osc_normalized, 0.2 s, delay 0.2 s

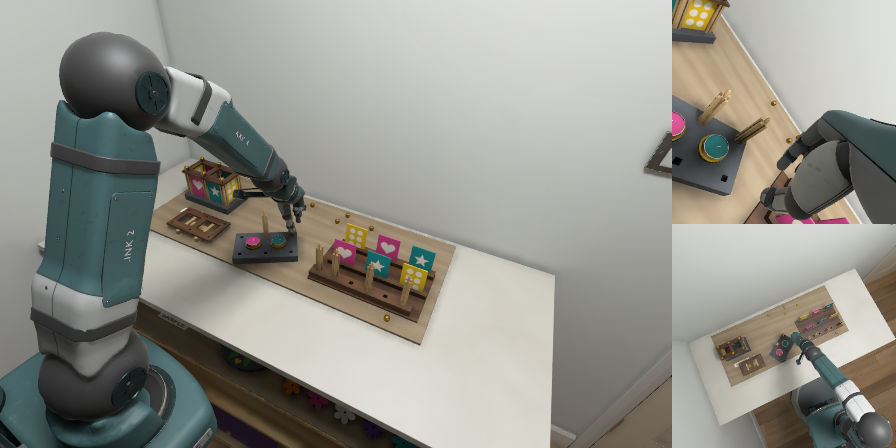R 581 83 145, 3 -11 -99, 96 29 0, 14, tips 15 27 124, 15 68 125, 7 44 74. Base. Camera -7 -368 724, 69 39 -62, 52 -85 4

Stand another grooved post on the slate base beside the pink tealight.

[-0.031, -0.157, -0.036, 0.026, 0.003, -0.104, 0.71, 0.000, 0.000, 0.000, 0.000, 0.000, 0.000, 0.000, 0.000, 0.000, 0.000, 0.000, 0.000]
